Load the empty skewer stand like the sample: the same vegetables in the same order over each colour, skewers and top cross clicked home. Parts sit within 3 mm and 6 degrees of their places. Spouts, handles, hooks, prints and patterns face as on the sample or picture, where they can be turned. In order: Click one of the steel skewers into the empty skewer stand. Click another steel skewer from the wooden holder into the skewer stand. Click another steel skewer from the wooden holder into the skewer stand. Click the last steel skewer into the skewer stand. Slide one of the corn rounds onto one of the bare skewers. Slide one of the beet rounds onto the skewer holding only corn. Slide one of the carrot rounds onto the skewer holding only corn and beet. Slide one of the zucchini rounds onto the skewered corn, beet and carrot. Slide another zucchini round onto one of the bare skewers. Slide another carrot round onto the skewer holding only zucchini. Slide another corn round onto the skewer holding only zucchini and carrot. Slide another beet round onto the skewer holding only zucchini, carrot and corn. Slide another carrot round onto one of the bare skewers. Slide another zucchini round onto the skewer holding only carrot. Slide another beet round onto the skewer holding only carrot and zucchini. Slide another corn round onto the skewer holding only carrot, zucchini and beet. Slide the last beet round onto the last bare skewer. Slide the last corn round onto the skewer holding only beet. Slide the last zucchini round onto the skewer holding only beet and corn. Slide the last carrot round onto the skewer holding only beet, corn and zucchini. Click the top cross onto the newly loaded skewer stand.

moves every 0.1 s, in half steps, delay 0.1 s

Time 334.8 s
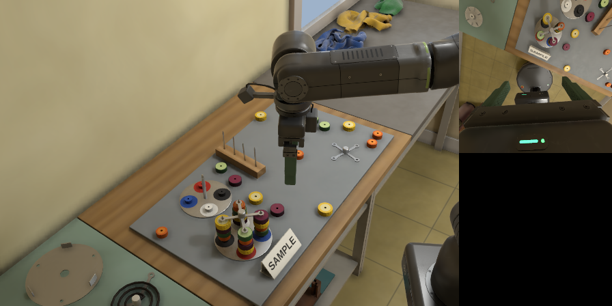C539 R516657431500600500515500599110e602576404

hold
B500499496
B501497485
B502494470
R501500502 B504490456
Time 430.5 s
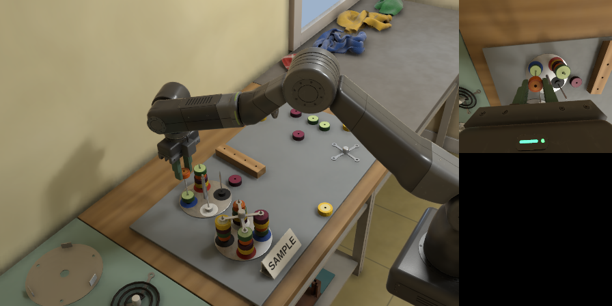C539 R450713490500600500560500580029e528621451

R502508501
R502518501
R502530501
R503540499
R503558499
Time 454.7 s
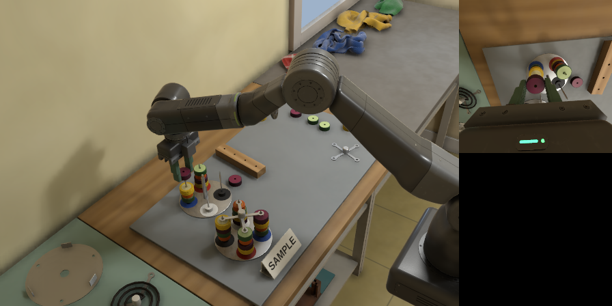C539 R450714490500600500560500580038e528622451

R504496502
hold
hold
R503508499
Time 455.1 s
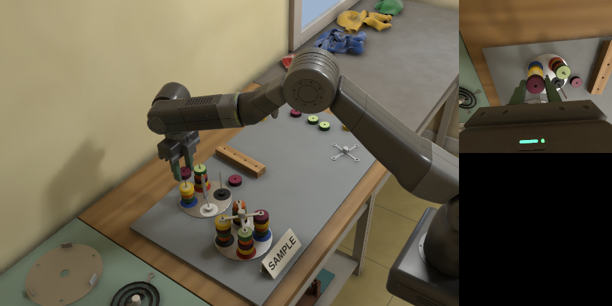C539 R450714490500600500560500580038e528621451

R503520499
R502532501
R502538501
R503538499
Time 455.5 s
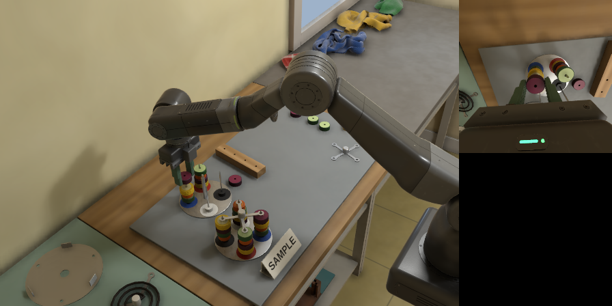C539 R450719490500600500560500580038e527623451

R503534499
R503520499
hold
hold
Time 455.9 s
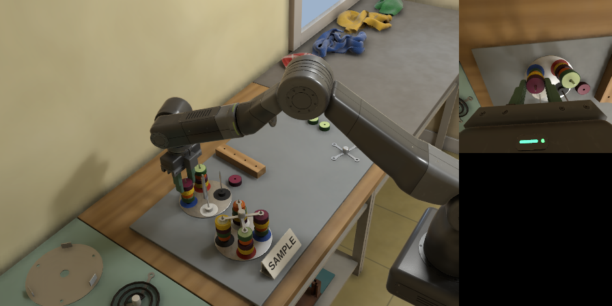C539 R450724490500600500560500580038e525626452

R503502499500500500510
R503502499500500500509
hold
hold
hold
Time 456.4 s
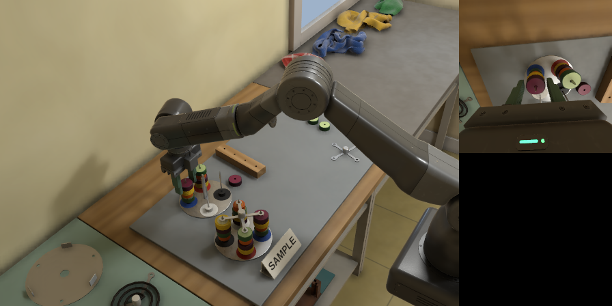C539 R450725490500600500560500580047e525626451

hold
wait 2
R502478501
R506458502
R525438508
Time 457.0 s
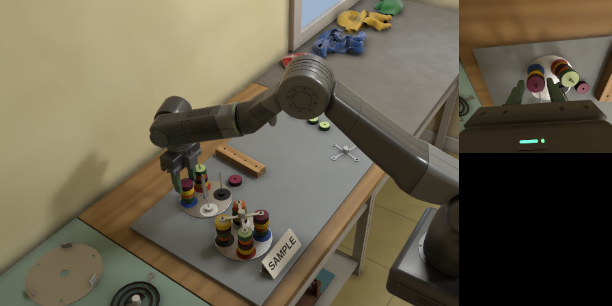C539 R450722490500600500560500580047e525625451

R547432517500500500494
R573452528
R593482536
R603496538
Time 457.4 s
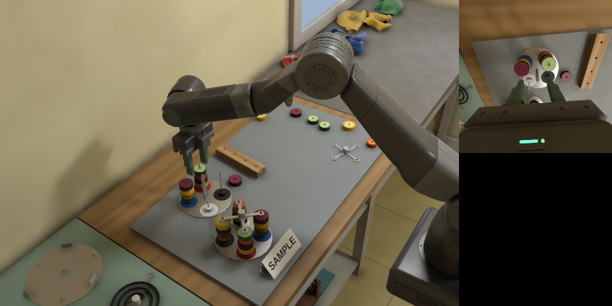C539 R462711494500600500560500580045e534614452

R605498539
R603498538
R603498538
R603500538
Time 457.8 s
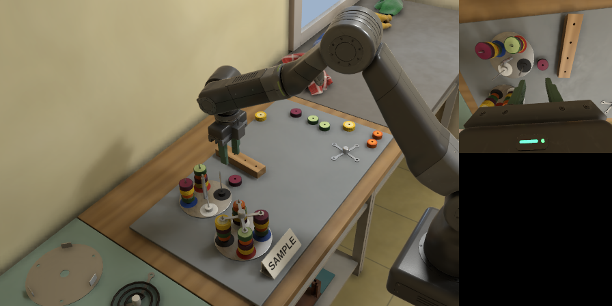C539 R485711503500600500560500580041e547604456

R604500537
R602500536
R601500538
R601502538
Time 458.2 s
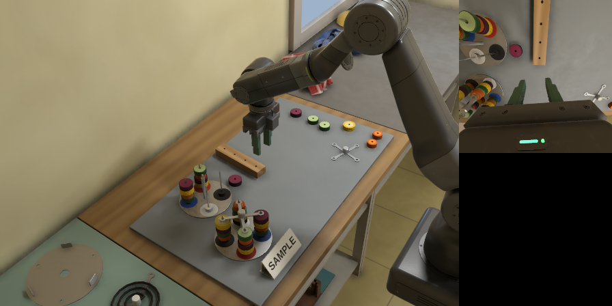C539 R507711511500600500560500580041e558597459

R601502538
R601504538
R603504538
R601506538
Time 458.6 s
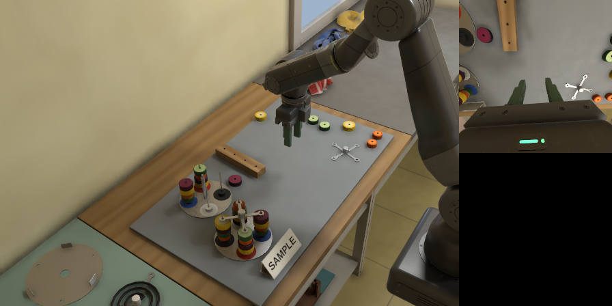C539 R529712520500600500560500580041e569592463

R602508536
R602510536
R601510538
R599514537
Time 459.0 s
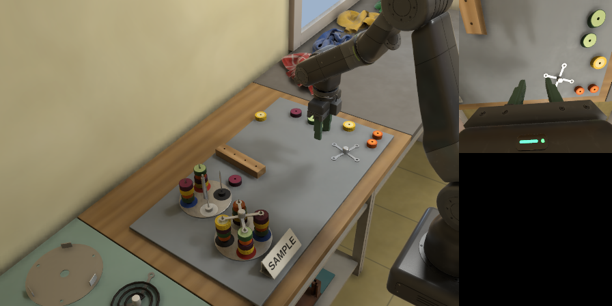C539 R552714529500600500560501580041e578590468

R600516535
R598522534
R596526535
R592536534
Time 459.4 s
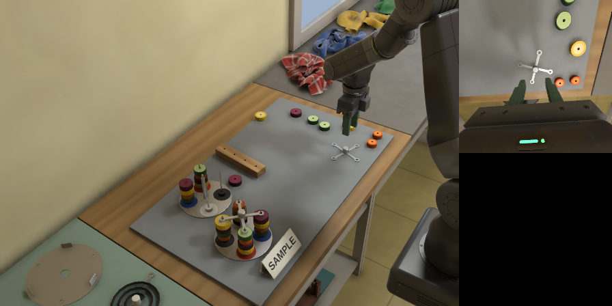C539 R573719537500600500560501580041e586591475

R585544531
R564550522
R542548513
R522538505
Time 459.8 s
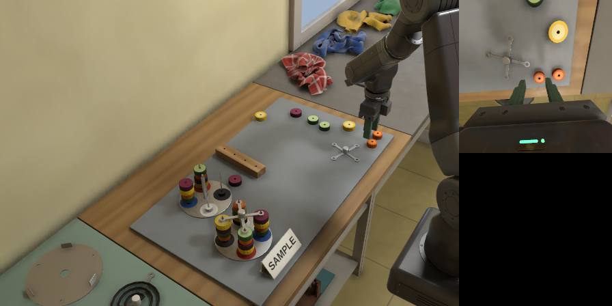C539 R590729543500600500560501580041e592596486

R506524500
R501512498
hold
hold
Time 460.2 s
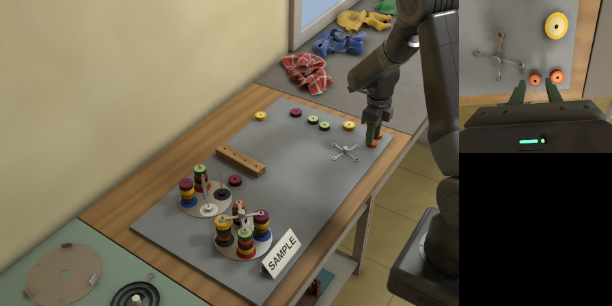C539 R592734544500600500560500580041e592599490

hold
hold
R499498497
R496498494
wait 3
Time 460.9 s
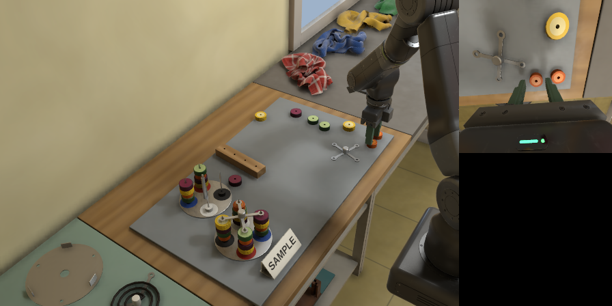C539 R591734543500600500560500580041e592599490

R499510497
R500522496
R500526496
R499520497
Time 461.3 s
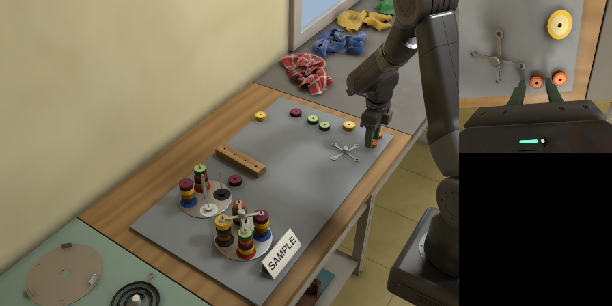C539 R591737543500600500560500580041e591601492

R499510497
hold
hold
R501498498500500500482
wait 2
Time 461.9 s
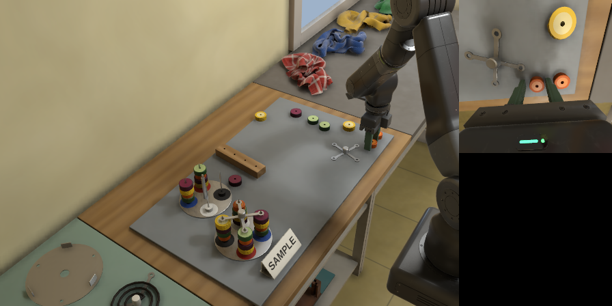C539 R591739543500600500560500580041e590602494

hold
hold
hold
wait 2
R500480496
